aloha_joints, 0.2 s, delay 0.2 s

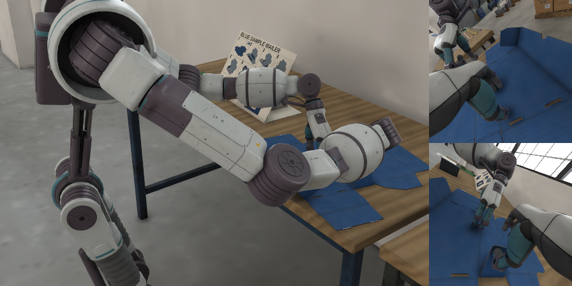R joints 59 30 -55 67 101 -52 -65, 787 -73 878, 10 29 -95, 27 91 31, 35, tips 24 19 140, 23 96 141, 8 54 93. L joints 51 20 -40 68 72 -76 -65, 726 58 823, 1 0 -100, -3 100 0, 60, tips 21 -18 153, 30 -98 155, 6 -98 154. Torso joints 557. Base. Camera -107 -1374 1741, 27 84 -47, 95 -31 -2
[0.895, 0.342, -0.703, 1.190, 1.253, -1.332, -1.143, 0.50, 0.021, -0.018, 0.153, 0.030, -0.098, 0.155, 0.006, -0.098, 0.154, 1.029, 0.521, -0.964, 1.165, 1.770, -0.908, -1.128, 0.30, 0.024, 0.019, 0.140, 0.023, 0.096, 0.141, 0.008, 0.054, 0.093, 0.557, 0.000, 0.000, 0.000]

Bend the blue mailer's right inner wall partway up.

[0.890, 0.336, -0.706, 1.167, 1.250, -1.317, -1.167, 0.55, 0.020, -0.017, 0.153, 0.030, -0.105, 0.155, 0.006, -0.098, 0.154, 1.051, 0.599, -0.944, 1.176, 1.853, -1.162, -1.304, 0.29, 0.024, 0.020, 0.140, 0.023, 0.096, 0.140, 0.008, 0.054, 0.093, 0.555, 0.000, 0.000, 0.000]
